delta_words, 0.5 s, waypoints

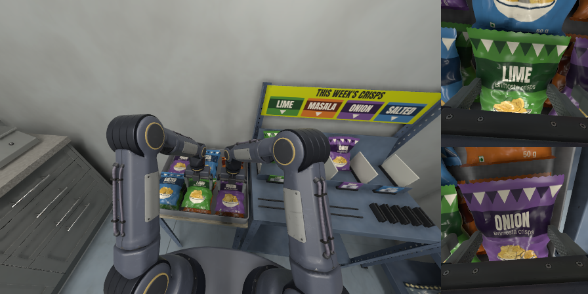R 54 672 380, -2 98 -19, 99 0 -11, 110. L -109 672 398, -2 98 -19, 99 0 -11, 110. Base. Camera 1542, 0 70 71, 100 0 0

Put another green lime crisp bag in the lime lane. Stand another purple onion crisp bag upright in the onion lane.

R right 2 down 40 tipaway 0 close 10 L down 42 tipaway 0 close 10 B500500500
